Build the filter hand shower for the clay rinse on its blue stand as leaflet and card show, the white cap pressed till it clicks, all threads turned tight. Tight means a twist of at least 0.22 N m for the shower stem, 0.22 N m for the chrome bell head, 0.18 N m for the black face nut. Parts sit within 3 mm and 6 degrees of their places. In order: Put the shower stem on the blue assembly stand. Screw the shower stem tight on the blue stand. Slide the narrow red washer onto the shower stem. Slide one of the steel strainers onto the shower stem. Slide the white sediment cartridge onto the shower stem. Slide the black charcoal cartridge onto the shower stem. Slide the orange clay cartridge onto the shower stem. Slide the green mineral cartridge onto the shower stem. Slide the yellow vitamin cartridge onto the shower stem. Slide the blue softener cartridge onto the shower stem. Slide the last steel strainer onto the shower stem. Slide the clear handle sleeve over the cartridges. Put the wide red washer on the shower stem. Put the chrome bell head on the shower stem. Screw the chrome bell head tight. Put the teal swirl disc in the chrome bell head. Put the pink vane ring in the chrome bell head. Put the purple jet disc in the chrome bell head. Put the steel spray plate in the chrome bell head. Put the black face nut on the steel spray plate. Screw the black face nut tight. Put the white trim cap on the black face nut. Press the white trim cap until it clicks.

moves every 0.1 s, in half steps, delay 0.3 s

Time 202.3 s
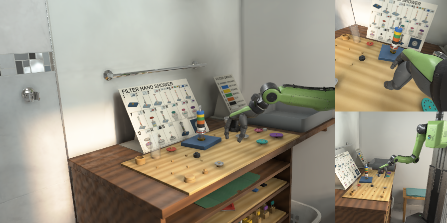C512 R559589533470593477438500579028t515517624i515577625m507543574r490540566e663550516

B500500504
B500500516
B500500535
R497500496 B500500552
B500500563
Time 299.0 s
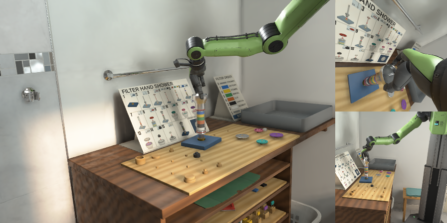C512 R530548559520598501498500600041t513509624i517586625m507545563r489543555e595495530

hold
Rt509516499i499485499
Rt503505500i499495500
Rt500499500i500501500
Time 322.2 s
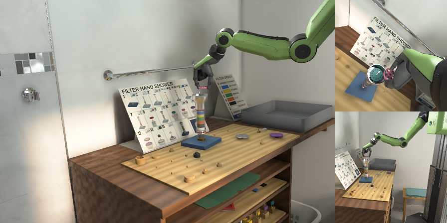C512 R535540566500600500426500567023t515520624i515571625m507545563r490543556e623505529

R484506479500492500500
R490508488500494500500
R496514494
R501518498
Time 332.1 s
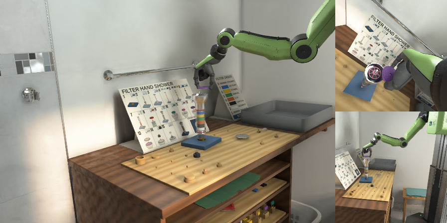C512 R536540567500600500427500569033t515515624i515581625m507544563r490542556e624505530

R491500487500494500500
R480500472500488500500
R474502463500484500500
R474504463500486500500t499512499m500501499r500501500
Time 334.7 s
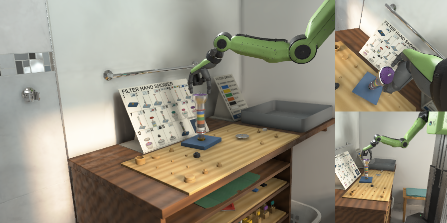C512 R530544559500600500419500559045t515505625i515588626m507543572r490541564e621506525

R522496524500510500500
R546504543500520500500
R571518555500528500500
R590540553500528500500
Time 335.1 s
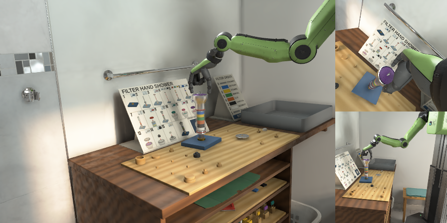C512 R531544560500600500420500560047t514504625i515589626m507543574r490541566e621506525

R596562540500524500500
R592580525500518500500
R588588512500510500500
R581594502
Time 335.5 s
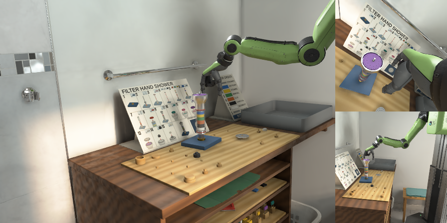C512 R544547569500600500431500572049t515503625i515591626m507543574r490541566e632508531

R578598496500498500500
R571598492500492500500
R563594491500490500500
R547578490500490500500
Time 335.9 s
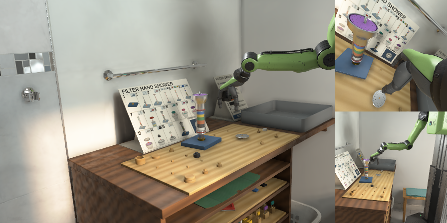C512 R564568573500600500437500578049t515503625i515591626m507543574r490541566e649513532

R529556490500492500500
R514532494
R505512498
hold
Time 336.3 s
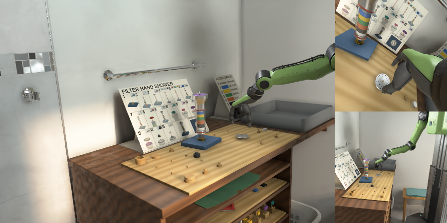C512 R576586571500600500432500573049t515503625i515591626m507543574r490541566e659515530

hold
R500500500
hold
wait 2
R500512500502496501500
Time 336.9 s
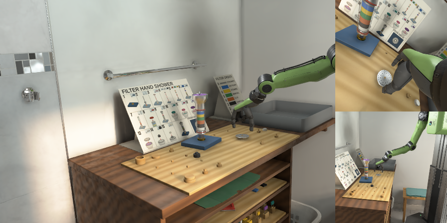C512 R577589570500600500431500573049t515503625i515591626m507543574r490541566e660515529

R500528500502492501500
R500538500502492501500
R500538500503492504500
R501530498501494503500
R501520498
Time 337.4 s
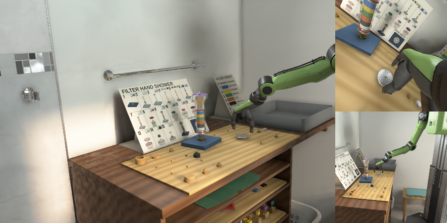C512 R578590570500600501430499571049t515503625i515591626m507543574r490541566e659515528

R499508502500498500500
hold
hold
R500498500
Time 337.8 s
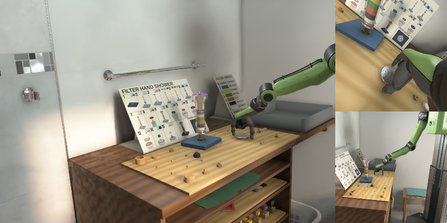C512 R577598570498600501427498568049t515503625i515591626m507543574r490541566e656516527

Rt500502500i500497500
Rt500503500i500496500
Ri500496500
Rt500503500i500496500
Ri500496500
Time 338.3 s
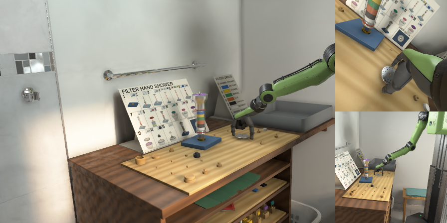C512 R577598570498600502426497567049t514503625i515590626m507543574r490541566e656516527

Rt500503500i500496500
Ri500496500
Rt500503500i500496500
Ri500495500
Rt500503500i500501500
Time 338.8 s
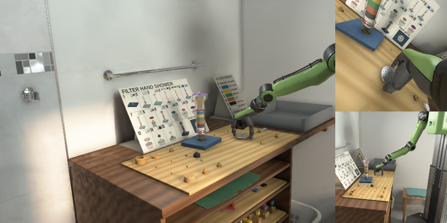C512 R577598570498600502426497567042t514507625i515584626m507543574r490541566e656516527

Ri500501500
Rt500503500
Rt501500500i500498500
Rt501504500i501493500m500500499r500500499
Rt501508499i501488499m500500497r500500497
Rt500510499i501488499
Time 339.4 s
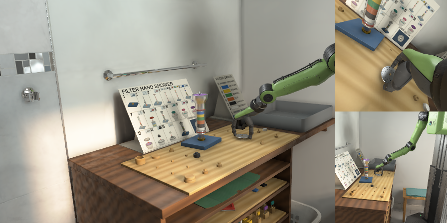C512 R577598570498600502426498567038t514510625i515583626m507543574r490541566e656516527

R500498500t500512499i501488499m500500497r500500497
R500488500498504499500t500512499i501487499m500500497r500500497
R500472500497508496500m500500497
R500444500497512496500m500500497r500500497
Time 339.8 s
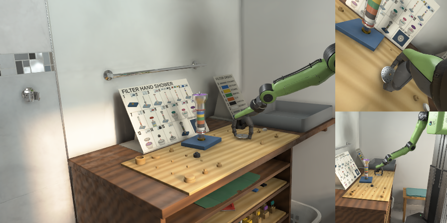C512 R577598570498600502426497567035t515511624i515580626m507543571r490541564e656516527

R498418499498514499500t501512499m500500497r500501497
R496398498498516499500
R487390498500516500500m500500497r500501497
R460390496500512500500
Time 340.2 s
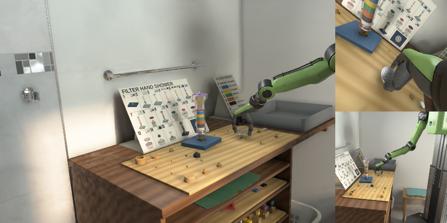C512 R577592571500600500430500571035t515512624i515579626m507543568r490541561e658515528

R434396494
R415404492m500501498r500501499
R408410493499496497500
R405412494500492500500
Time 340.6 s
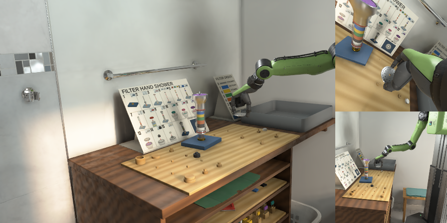C512 R574570570499600500438499578035t515512624i515579626m507543564r490542557e661514532

R405416494500488500500
R408426493500486500500
R412440493500486500500
R436474495500488500500
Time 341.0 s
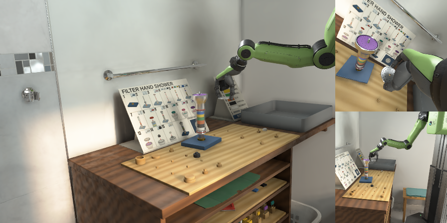C512 R556551569500600500436500577035t515512624i515579626m507544563r490543556e643512532

R462502497500490500500
hold
R498504499
hold
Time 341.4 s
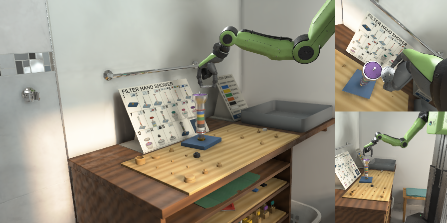C512 R538539568500600500429500570035t515512624i515579626m507544563r490543556e626506531

hold
hold
hold
hold
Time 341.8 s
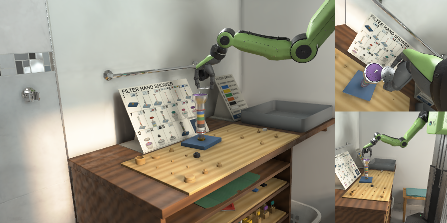C512 R537540568500600500427500569035t515512624i515579626m507544563r490543556e624505530

R490498488500494500500
R477500473500488500500
R468502464500484500500
R470504465500486500500
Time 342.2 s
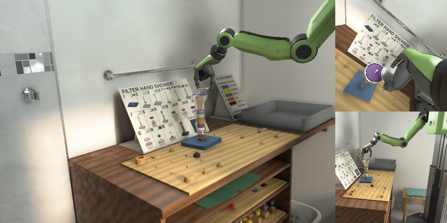C512 R536541567500600500427500569035t515512624i515579626m507544563r490543556e624505530

R479504474500490500500
R489508486500494500500
R496514494500496500500
R499516497
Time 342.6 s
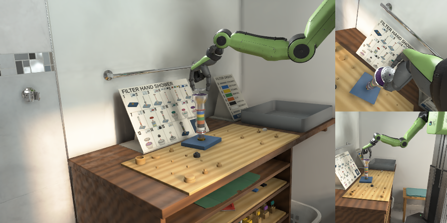C512 R531541561500600500421500561035t515512624i515579626m507544563r490543556e621505527

hold
hold
hold
R500500500
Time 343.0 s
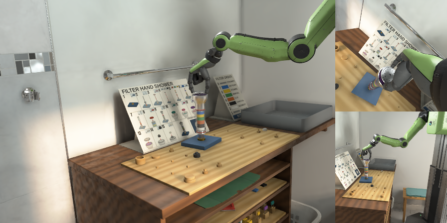C512 R530543560500600500419500559035t515512624i515579626m507544563r490543556e620505525

Rt500509499i500491499m500501500
Rt500503500i500497500m500501500
Rt500499500i500501500m500499500
Rt500498500i500502500m500499500
Rt500497500i500503500
